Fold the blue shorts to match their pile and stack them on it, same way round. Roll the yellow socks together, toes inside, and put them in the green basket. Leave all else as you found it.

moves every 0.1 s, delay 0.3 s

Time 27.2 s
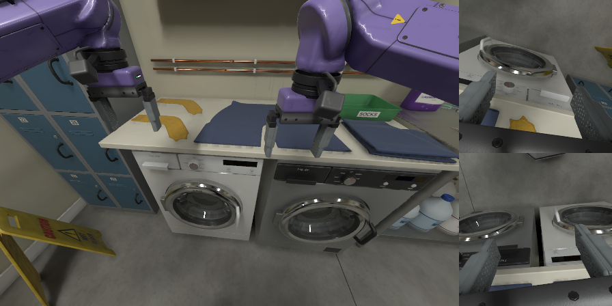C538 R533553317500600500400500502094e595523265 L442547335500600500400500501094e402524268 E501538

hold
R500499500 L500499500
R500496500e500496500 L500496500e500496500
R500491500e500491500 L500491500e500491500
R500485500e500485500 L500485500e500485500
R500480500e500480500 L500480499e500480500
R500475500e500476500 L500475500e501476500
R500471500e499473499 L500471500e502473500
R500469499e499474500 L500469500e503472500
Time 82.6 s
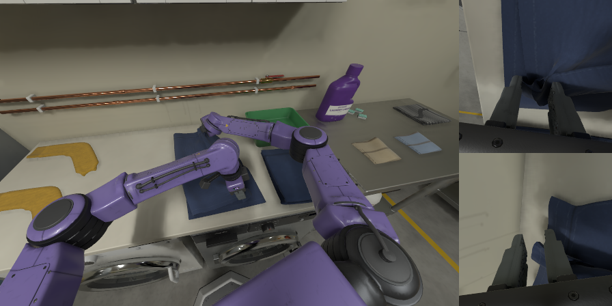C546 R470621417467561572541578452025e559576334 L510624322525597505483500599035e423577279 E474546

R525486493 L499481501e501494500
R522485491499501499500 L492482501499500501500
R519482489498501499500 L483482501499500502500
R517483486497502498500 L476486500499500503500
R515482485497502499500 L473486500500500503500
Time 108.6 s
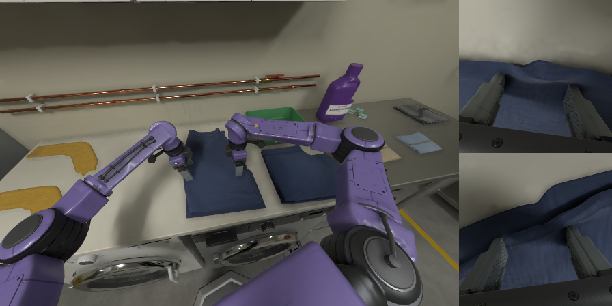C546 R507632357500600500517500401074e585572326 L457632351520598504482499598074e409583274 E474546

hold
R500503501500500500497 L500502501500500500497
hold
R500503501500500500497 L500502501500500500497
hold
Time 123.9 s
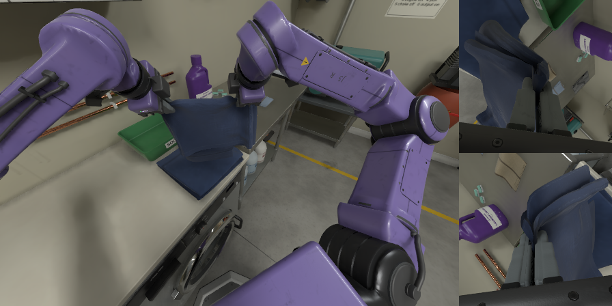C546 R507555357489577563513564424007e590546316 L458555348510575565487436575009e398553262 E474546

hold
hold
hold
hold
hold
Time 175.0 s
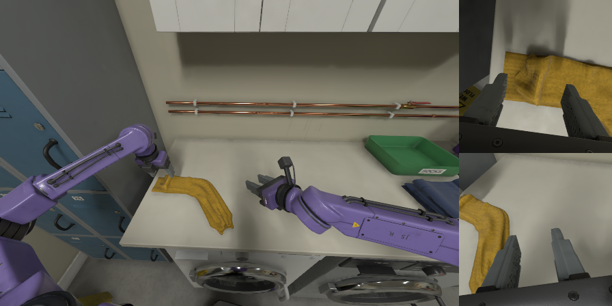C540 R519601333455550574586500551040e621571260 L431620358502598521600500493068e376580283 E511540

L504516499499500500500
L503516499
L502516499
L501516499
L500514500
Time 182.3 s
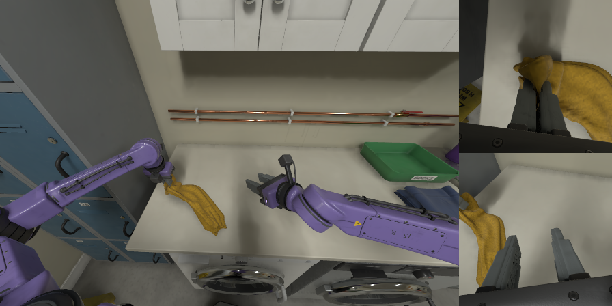C540 R519599333455550574586500552040e621571260 L433632357501598521600500493008e377582284 E511540

R500476500e500475501 L500476500e500475500
R500474500e500473500 L500474500e500473500
R500474500e500473500 L500474500e500473500
R500477500e500475500 L500476500e500475500
R500482500e500479501 L500482500e500477500
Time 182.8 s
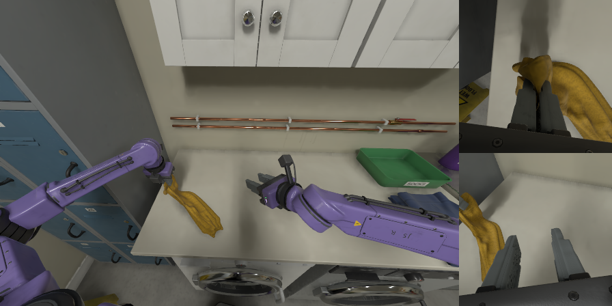C540 R519599333455550574586500551040e621571260 L433633357501598521600500493008e377583284 E511540

R500490500 L500490500
hold
hold
hold
hold
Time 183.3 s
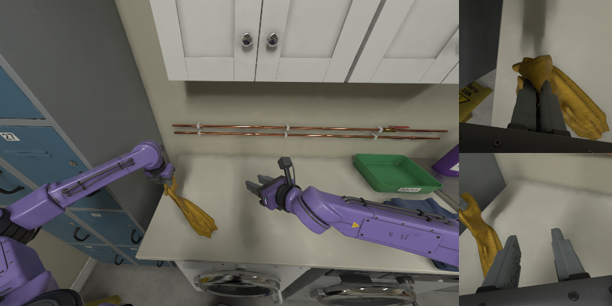C540 R519601333455550574586500551040e621572260 L433635357501598521600500493008e377583284 E511540

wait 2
R500498501502499498500
R501496505506498496500
R502493509511496493500e500503500
R503489513516493489500e501506499
R504485517521491484500e502508499
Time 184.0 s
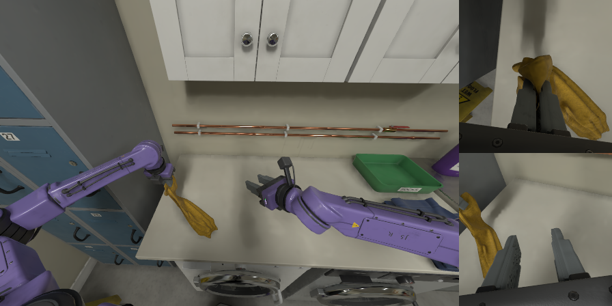C540 R519600334456549575585497552040e621571260 L433634357501598521600500493008e377583284 E511540

R505481520527490480500e500508500
R506479522532489475500e501508499
R507476523537489470500e501511499
R508474522541489464500e502512498
R508472520545491458500e502514497 Le500500500
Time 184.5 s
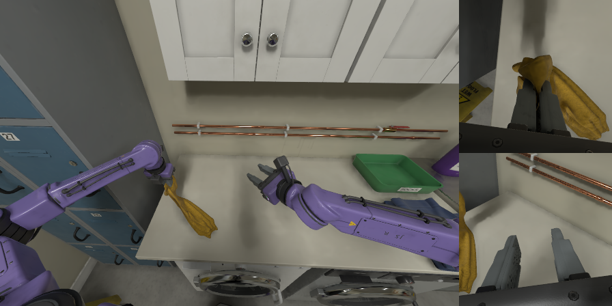C540 R521594342456533583572458555040e621575260 L433634357501598521600500493008e377583284 E511540

R509473518549492453500e502515496
R508474515551495447500e503514496
R508477511554497442500e502516495
R506481507556501438500e502517495
R505488504557503434500e502517494
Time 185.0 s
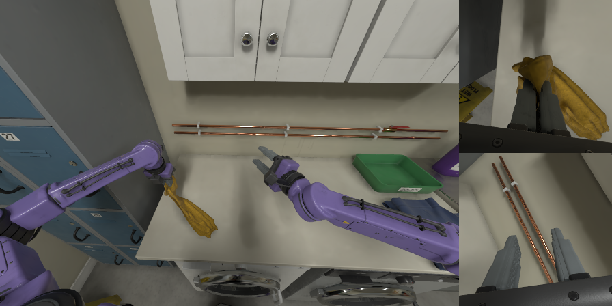C540 R524583350455505589524404518040e622578259 L433634357501598521600500493008e377583284 E511540

R503495501559507431500e502517494
R502502498560509428500e500518494
R500511497560511427500e501517493
R500520496560513425500e501517492
R500528497560514425500e502514492
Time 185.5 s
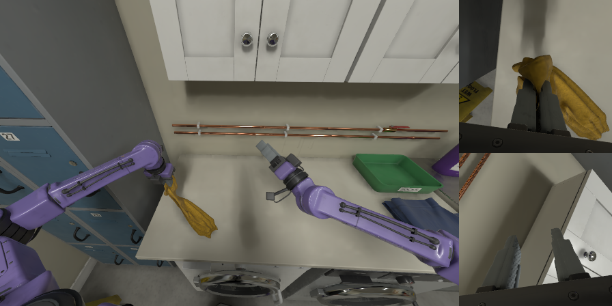C540 R527577352446476581429461441040e623587256 L433634357501598521600500493008e377583284 E511540

R502536497560514425500e501514492
R503542499559513426500e500516492
R506547501557512427500e500516491
R509551502554511429500e501512491
R513552504551509431500e501511491
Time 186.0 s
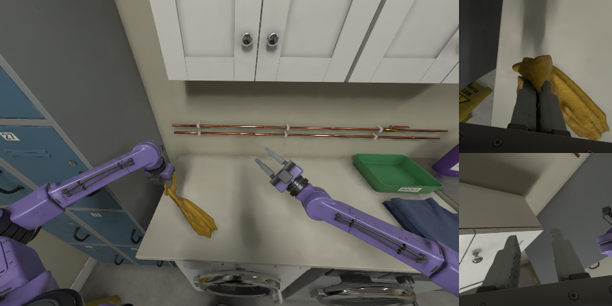C540 R527590351433478571455588484040e623594253 L433634357501598521600500493008e377583284 E511540

R515552504548507433500e501510491
R518551506545505437500e500510492
R520548505541503441500e500509492
R521545506536501445500
R521539505531501450500
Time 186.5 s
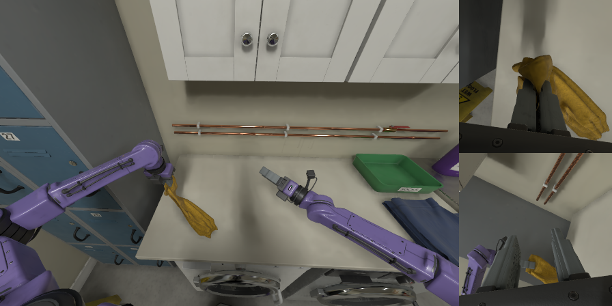C540 R533613353429499571554565554040e623599249 L433634357501598521600500493008e377583284 E511540

R520533505527500456500
R518528504522499463500
R515523503518499470500
R512518502513499477500
R508512501509499484500
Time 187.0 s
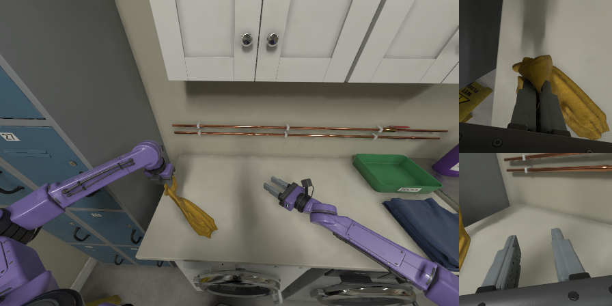C540 R542630355436516575573483566040e624602246 L433634357501598521600500493008e377583284 E511540

R505506501505500491500
R502503500502500496500
hold
R500499500
hold
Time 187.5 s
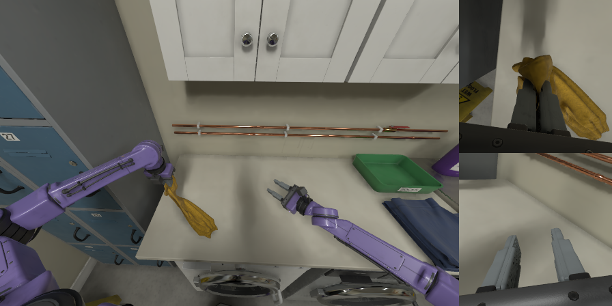C540 R546635356440521577565457562040e624603245 L433634357501598521600500493008e377583284 E511540

hold
L502493499500499499500
L505485499500498498500
L508473498501497496500
L511466498501496495500
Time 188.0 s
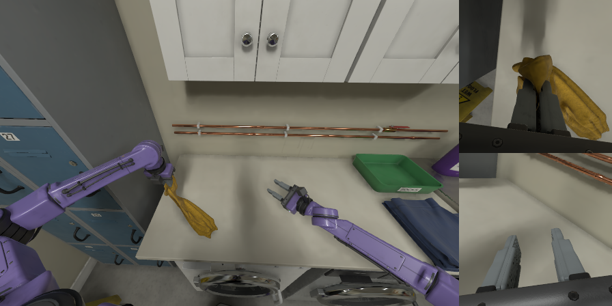C540 R546635356440521577565457563040e624603245 L433634357501598521600500494008e377583283 E511540

L512461497501495494500
L513460497501495495500
L513460497501495495500
L513460497501495495500
L514461498501494494500
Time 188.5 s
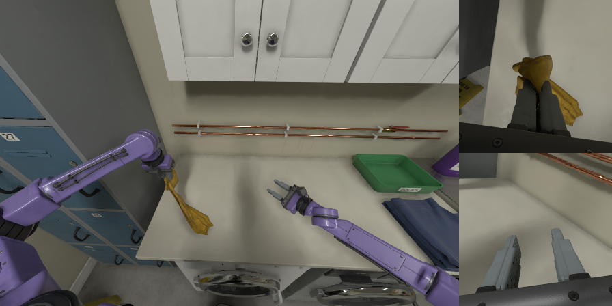C540 R546635356440521577565457562040e624603245 L438619356507597523600493500008e377580284 E511540

L515461498501494494500
L518462499501494493500
L519463499501494493500e509494513
L521463500501494493500e510495514
L521463500501494493500
